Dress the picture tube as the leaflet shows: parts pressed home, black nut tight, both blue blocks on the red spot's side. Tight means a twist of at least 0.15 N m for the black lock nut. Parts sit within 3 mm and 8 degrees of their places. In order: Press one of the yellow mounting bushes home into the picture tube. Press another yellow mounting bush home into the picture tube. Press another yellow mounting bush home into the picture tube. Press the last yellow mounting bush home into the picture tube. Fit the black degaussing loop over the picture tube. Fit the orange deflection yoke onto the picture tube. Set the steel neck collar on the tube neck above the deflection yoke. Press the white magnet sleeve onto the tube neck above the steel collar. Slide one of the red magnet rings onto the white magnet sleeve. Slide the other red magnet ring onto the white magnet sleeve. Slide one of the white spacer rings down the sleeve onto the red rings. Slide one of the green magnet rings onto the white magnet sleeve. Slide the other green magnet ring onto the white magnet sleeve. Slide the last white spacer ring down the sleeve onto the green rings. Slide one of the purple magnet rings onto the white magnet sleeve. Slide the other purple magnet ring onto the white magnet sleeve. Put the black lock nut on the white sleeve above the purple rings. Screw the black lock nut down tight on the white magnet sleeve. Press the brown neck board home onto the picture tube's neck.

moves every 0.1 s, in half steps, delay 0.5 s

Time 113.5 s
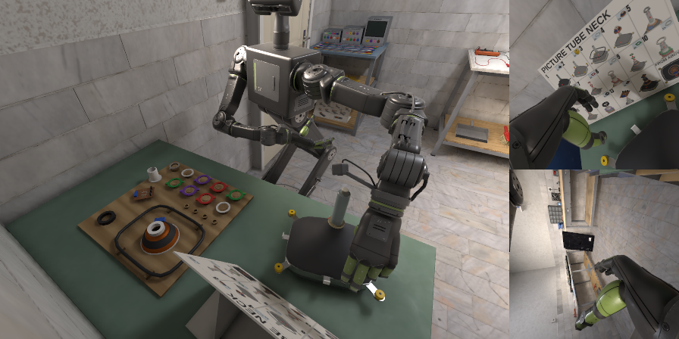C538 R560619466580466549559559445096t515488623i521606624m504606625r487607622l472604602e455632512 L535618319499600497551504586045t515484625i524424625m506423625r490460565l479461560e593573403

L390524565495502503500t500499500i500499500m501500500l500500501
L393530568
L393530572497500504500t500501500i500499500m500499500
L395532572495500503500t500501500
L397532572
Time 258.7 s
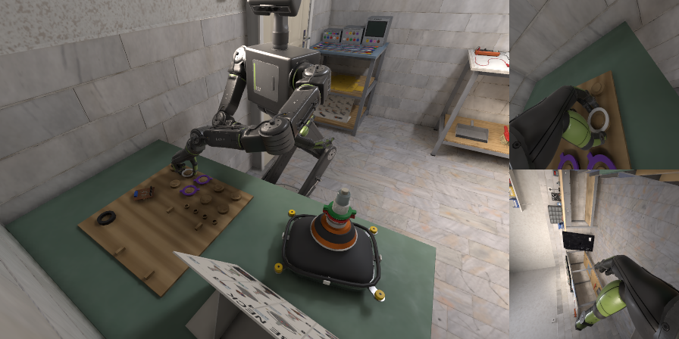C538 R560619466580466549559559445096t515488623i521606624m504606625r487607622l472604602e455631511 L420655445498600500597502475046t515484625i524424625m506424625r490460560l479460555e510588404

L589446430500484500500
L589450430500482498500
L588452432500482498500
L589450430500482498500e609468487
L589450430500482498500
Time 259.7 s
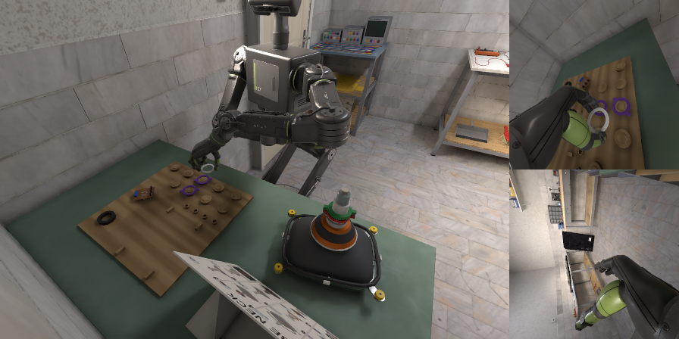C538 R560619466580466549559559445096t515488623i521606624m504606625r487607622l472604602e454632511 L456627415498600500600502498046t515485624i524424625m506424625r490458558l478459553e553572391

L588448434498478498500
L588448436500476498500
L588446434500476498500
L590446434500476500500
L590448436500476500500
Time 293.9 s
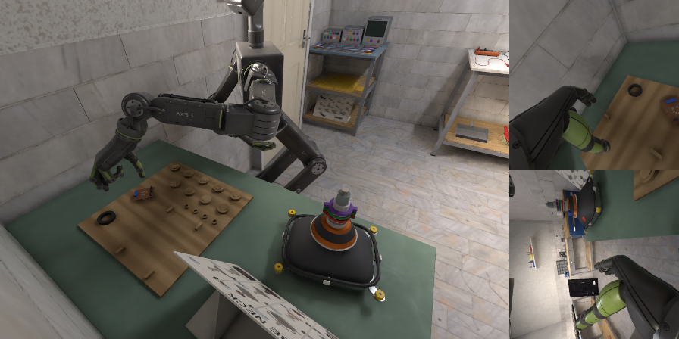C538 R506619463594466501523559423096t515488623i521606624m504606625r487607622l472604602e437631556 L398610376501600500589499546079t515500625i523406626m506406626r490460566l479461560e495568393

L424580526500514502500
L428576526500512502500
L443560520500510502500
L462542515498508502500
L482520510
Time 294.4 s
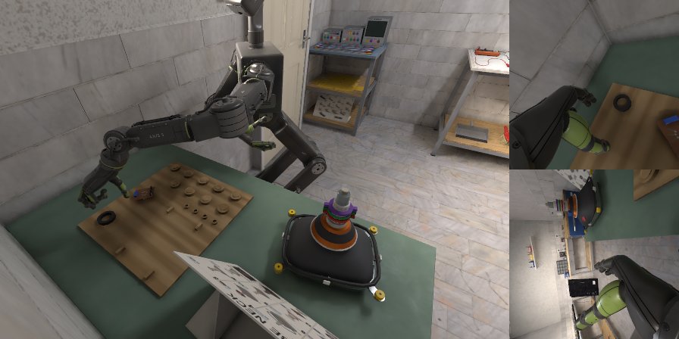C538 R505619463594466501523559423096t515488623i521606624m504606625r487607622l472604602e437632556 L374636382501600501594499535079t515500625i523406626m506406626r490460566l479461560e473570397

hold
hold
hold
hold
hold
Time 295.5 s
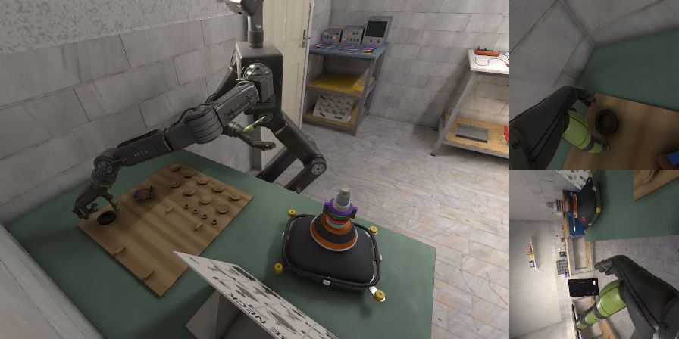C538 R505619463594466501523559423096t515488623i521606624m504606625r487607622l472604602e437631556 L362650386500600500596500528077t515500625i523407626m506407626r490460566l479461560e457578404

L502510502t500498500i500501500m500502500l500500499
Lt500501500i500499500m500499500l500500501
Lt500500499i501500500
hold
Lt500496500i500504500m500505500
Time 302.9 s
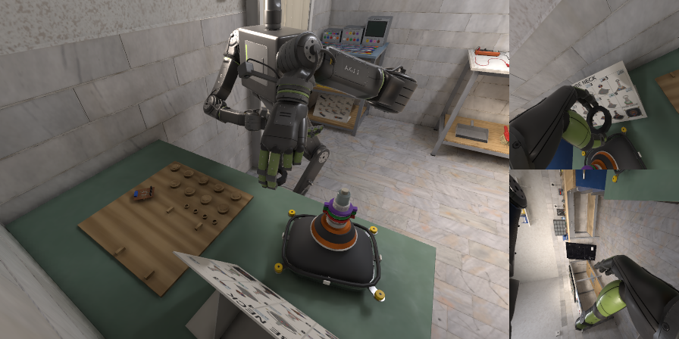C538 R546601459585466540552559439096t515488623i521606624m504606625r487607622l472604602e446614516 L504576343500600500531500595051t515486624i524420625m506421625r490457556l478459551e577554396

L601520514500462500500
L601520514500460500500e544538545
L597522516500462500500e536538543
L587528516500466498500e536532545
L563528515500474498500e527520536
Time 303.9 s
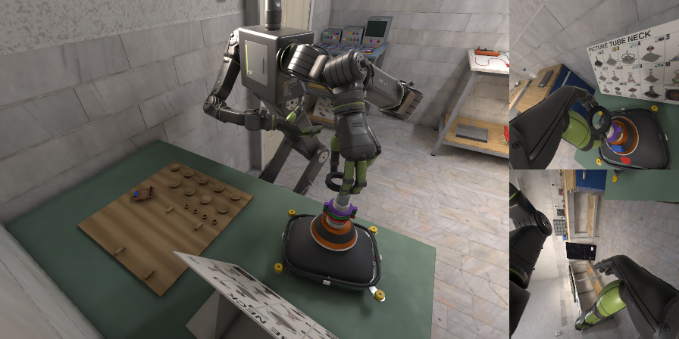C538 R546601459585466540552559439096t515488623i521606624m504606625r487607622l472604602e446614516 L545587349500600500479500598051t515486624i524420625m506421625r490457556l478459551e596569414

L497518504
L497538504
L498542502
L498536502
L498522502
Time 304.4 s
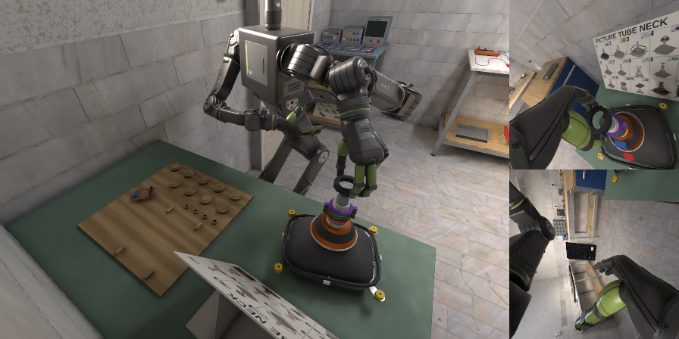C538 R546601459585466540552559439096t515488623i521606624m504606625r487607622l472604602e446614516 L546589349500600500477500597051t516487624i524420626m506421625r490457556l478459551e597570416

hold
hold
Lt500489499
hold
L500498502
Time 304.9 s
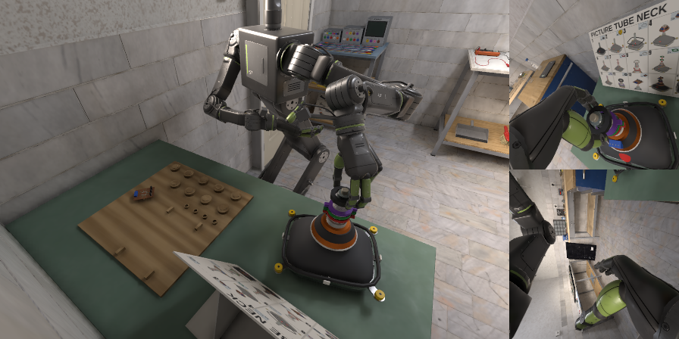C538 R546601459585466540552559439096t515488623i521606624m504606625r487607622l472604602e446614516 L546598349501600500477500597051t516487624i524420626m506421625r490457556l478459551e599571418

L502500502
hold
L500500502
hold
hold
L498498500
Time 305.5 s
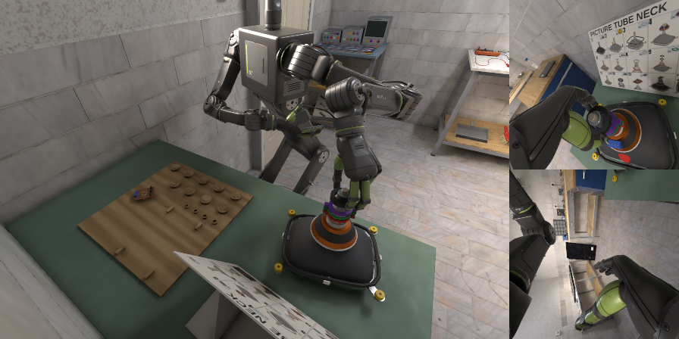C538 R546601459585466540552559439096t515488623i521606624m504606625r487607622l472604602e446614516 L547599349500600500477500597051t515486624i524420626m506421625r490457556l478459551e599571419

L498500500
L498506502
L498508502
L498504502500500502500
hold
hold
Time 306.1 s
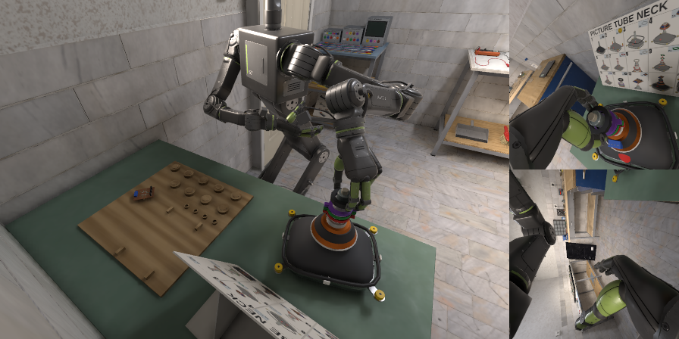C538 R546601459585466540552559439096t515488623i521606624m504606625r487607622l472604602e446614516 L547599349500600500477500597051t515486624i524420626m506421625r490457556l478459551e599571419

L500498502
hold
L499496504
Lt500490499
hold
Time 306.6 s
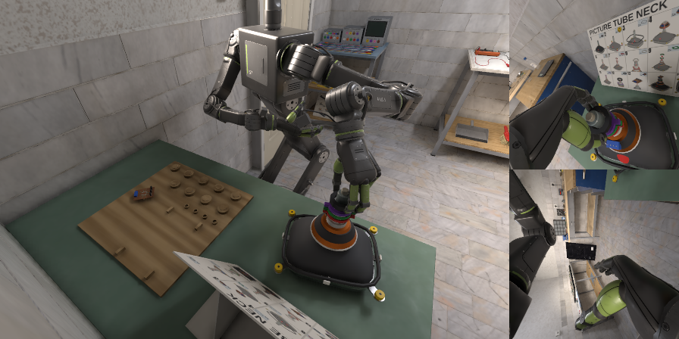C538 R546601459585466540552559439096t515488623i521606624m504606625r487607622l472604602e446614516 L546601349500600500477500597051t515486624i524420626m506421625r490457556l478459551e600571419

L498500502
hold
hold
L499498504
hold
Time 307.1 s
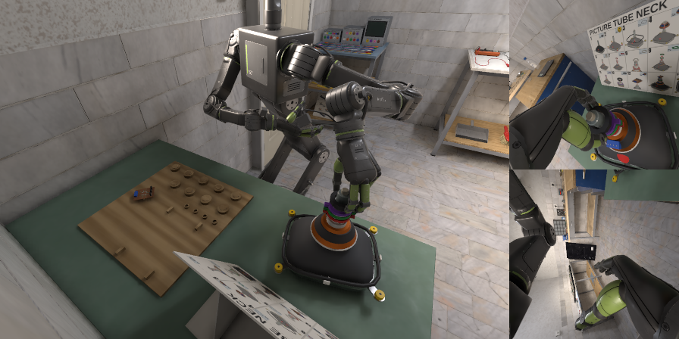C538 R546601459585466540552559439096t515488623i521606624m504606625r487607622l472604602e446614516 L547600349500600500477500597051t515486624i524420626m506421625r490457556l478459551e600571419

L500498502
L500502502
L500504502
L500502502
hold
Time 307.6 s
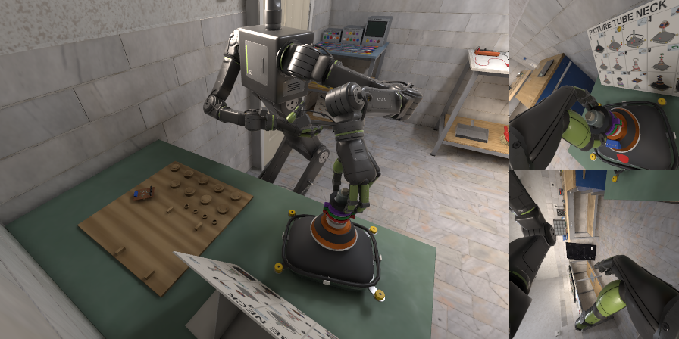C538 R546601459585466540552559439096t515488623i521606624m504606625r487607622l472604602e446614516 L546601349500600500477500597051t515486624i524420626m506421625r490457556l478459551e600571420

hold
L498498502500528500500e506514515
L496498501500560500500
L498498502500580500500e517520537
L498498502500592500500
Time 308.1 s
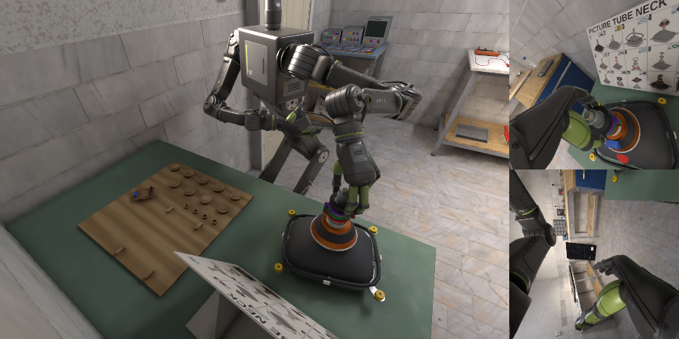C538 R546601459585466540552559439096t515488623i521606624m504606625r487607622l472604602e446614516 L546602349500600500477500597051t515486624i524420626m506421625r490457556l478459551e600571420

L498498502498598500500e504508513
L498498502498598500500
L498498502498598500500e485502476
L498496502498600500500
L498496502500600500500e467486445
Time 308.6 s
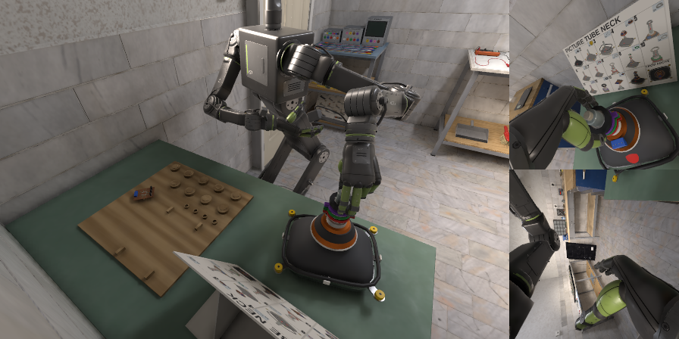C538 R546601459585466540552559439096t515488623i521606624m504606625r487607622l472604602e446614516 L546602349500600501541499591051t514486624i524420626m506420625r490457556l478459551e603575426

L498498502500600500500
L498496502498600502500
L500496502498598500500
L500498502498598500500
L500498502498598500500
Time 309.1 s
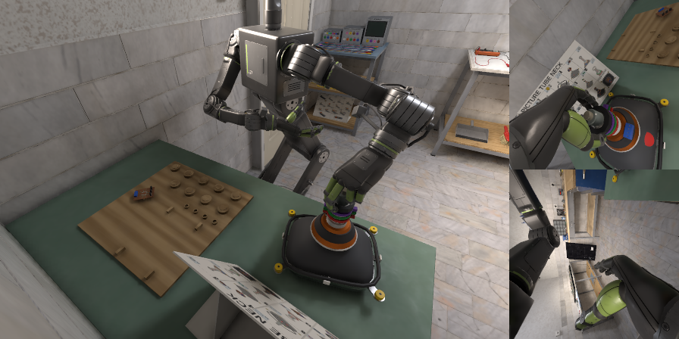C538 R546601459585466539552559439096t515488623i521606624m504606625r487607622l472604602e446614516 L546602349500600501598500522051t514486624i524420626m506421625r490457556l478459551e599574419

L500496502500590500500
L500496502500576500500
L500498502498546500500
hold
hold
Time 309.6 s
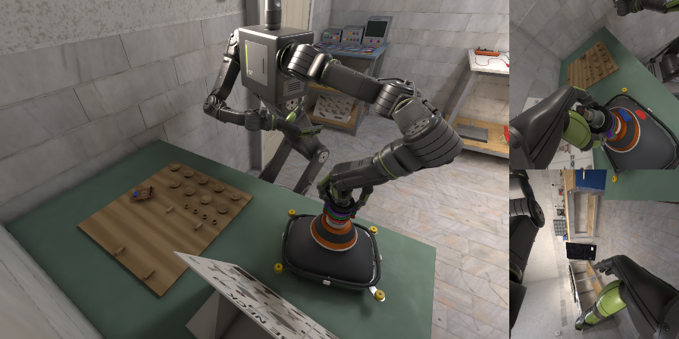C538 R546601459585466539552559439096t515488623i521606624m504606625r487607622l472604602e446614516 L546602349500600500581500442051t514486624i524420626m506420625r490457556l478459551e585561402

hold
Lt500493499i500505499m500504499
Lt500498500i500502500m500501500
Lt500501500i500499500m500499500
L502496502500500500500t500503500i500497500m500497500
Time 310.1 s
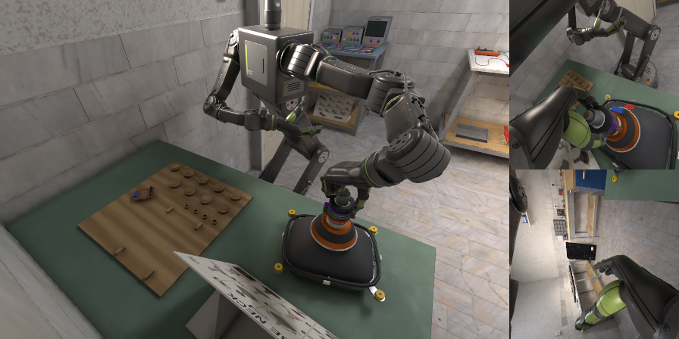C538 R546601459585466540552559439096t515488623i521606624m504606625r487607622l472604602e446614516 L545602349500600500555500416051t515486624i524419626m506420625r490457556l478459551e578556396

Lt500505500i500495500m500495500
Lt500508500i500493500m500493500r500502504l501501504
Lt500506500i500496500m500495500r500501503l500501503
Lt500503500m500498500r500502507l501502506
L499498504500494500500i500501500r500501504l500501503
L501498504500470500500r500500504l500500503
L501498504500442500500r500500502l500500502e538534530
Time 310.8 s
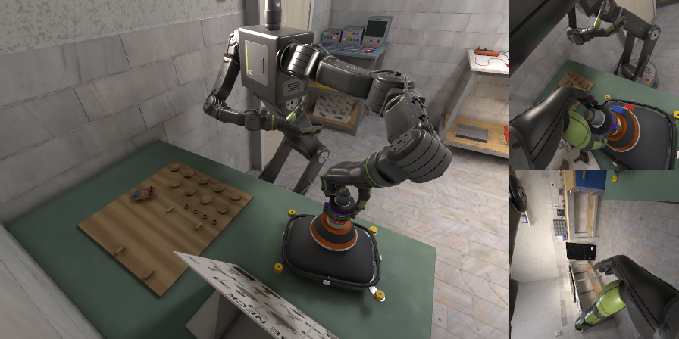C538 R546601459585466540552559439096t515488623i521606624m504606625r487607622l472604602e446614516 L546602349500600500555500416065t515493624i524412626m506413625r490458558l478459553e577556396

L501498504500420500500r500500502
L501498506500406500500r500500502
L501496506500400500500r500500502l501500501
L499496506500400500500r500501501e553550568
L497496504500400500500
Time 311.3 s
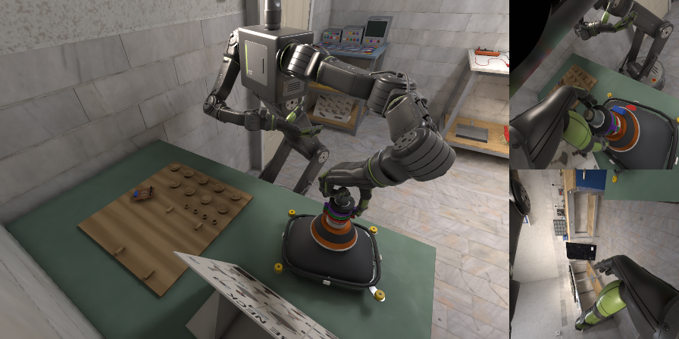C538 R546601459585466539552560439096t515488623i521606624m504606625r487607622l472604602e446614516 L546602349500600500578500437067t515494624i524412626m506412625r490459564l478461558e582559399

L497498504500398500500e537536564
L499498504502398500500
L498498502502400502500
L498498502500402502500e518500531
L495498503500402500500
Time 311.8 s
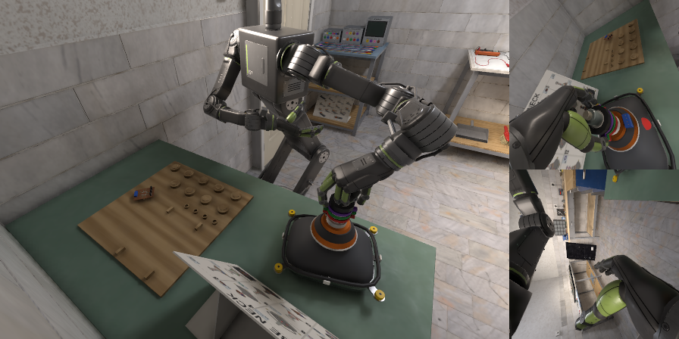C538 R546601459585466540552559439096t515488623i521606624m504606625r487607622l472604602e446614516 L546602349501600500597499526067t515494624i524412626m506412625r490460566l479461559e597572416

L496498501502402500500e499492492
L498498500500400500500
L498498500500398500500e476486454
L498498500500398500500
L498498500500398500500
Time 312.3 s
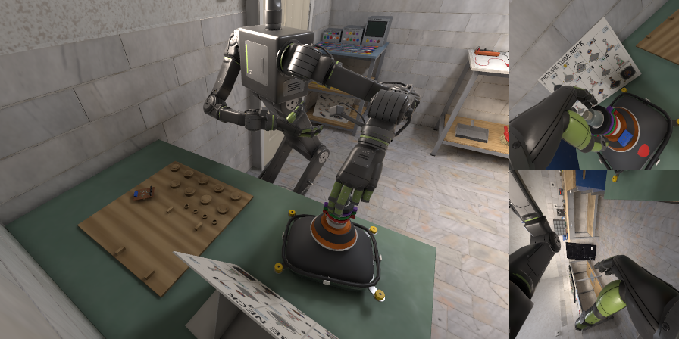C538 R546601460585466540552559439096t515488623i521606624m504606625r487607622l472604602e446614516 L546602350501600500537500593067t515494624i524412626m506412625r490460566l479461559e604574427

L500498500502402500500
L500496500502422498500
L500498502502446498500
L500498502502456498500
L501498504502460500500
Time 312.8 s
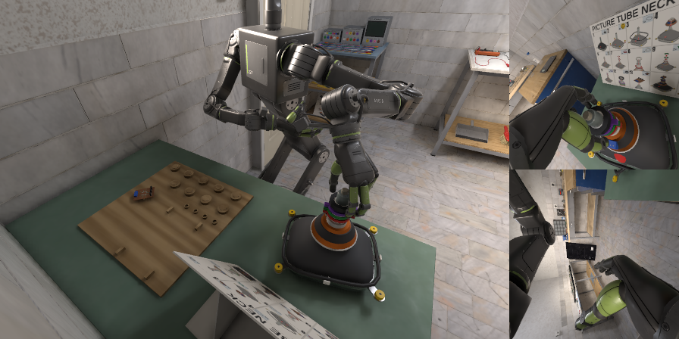C538 R546601459585466540552559439096t515488623i521606624m504606625r487607622l472604602e446614516 L546602349499600499446500584067t515494624i524412626m506412625r490460566l479461559e597568415

L502496502500462500500e481472479
L502496502500466500500e484464482
L500498502500474500500e486466484
Re504500499 L498498502500478500500e486470488
Re504502499 L500498502500478500500e486472488
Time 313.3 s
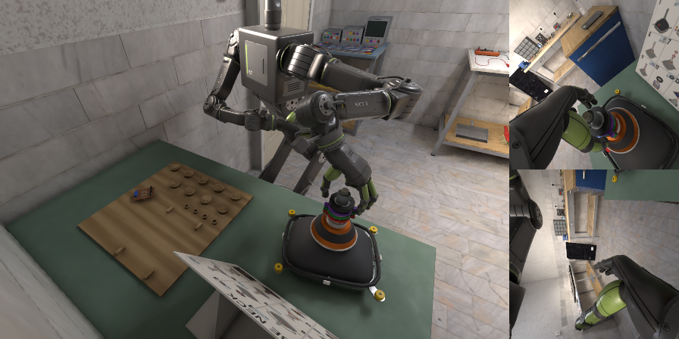C538 R546601459585466540552559439096t515488623i521606624m504606625r487607622l472604602e446614516 L546602349500600500412500548067t515494624i524412626m506412625r490460566l479461559e588562404

Re505504497 L499498504502478500500e485478490
Re502502498 L500496502500478500500e485480490
L500498502500478498500e483482492
Re504498499 L499498504500478498500e485480492
L500496502500478500500e485482494
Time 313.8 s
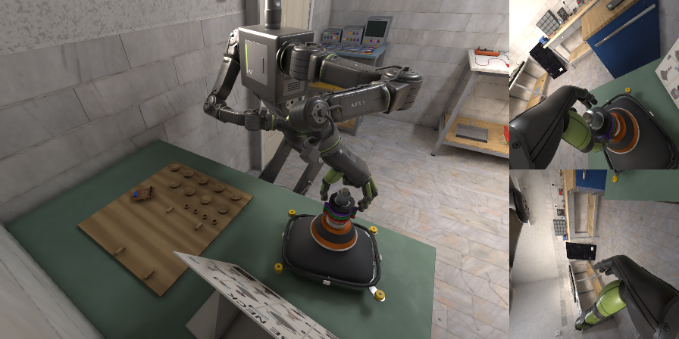C538 R546601459585466539552559439096t515488623i521606624m504606625r487607622l472604602e446614516 L546602349500600500403500525067t515494624i524412626m506412625r490460566l479461559e584553400

L502498502500478500500e487484494
L502496502500476500500e483484492
L500496502500474500500e481478491
L499498504500474500500e483486492
L499498504500476500500
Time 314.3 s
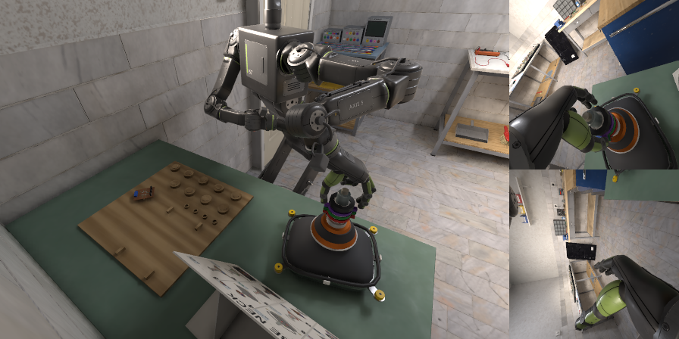C538 R546601459585466540552560439096t515488623i521606624m504606625r487607622l472604602e446614516 L546602349500600500400500506067t515494624i524412626m506412625r490460566l479461559e579548398

L500496502500476500500
L500498502500482500500e487490494
L500498502500492500500
hold
hold
